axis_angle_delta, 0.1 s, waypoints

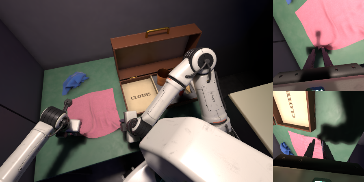R 363 15 865, 48 11 -87, -81 43 -40, 30. L 465 249 892, 16 12 -98, -56 -81 -19, 29. Base. Camera 124 87 1584, 43 -30 -85, -57 -82 -1

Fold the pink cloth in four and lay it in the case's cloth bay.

right position: 0.5 -0.1 1.0; rotation: -0.61 -0.72 -0.34 0.9
left position: 0.8 -0.1 0.3; rotation: -0.26 0.01 0.97 10.0; gripper: 3.2
base: 0.0 0.0 0.0
